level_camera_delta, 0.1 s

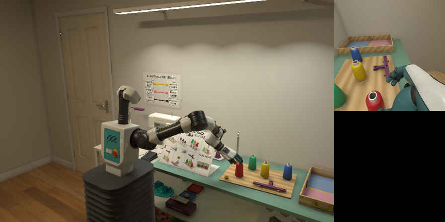R 443 767 1587, 51 79 34, 56 0 -83, 58, tips 15 10 124, 24 84 125, 6 83 125, -10 40 66, -21 39 60. Base. Camera 912, 0 26 97, 100 2 0

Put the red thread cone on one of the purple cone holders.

R511520511500500500501t500499500i500500500m500501500r500500500l500500499
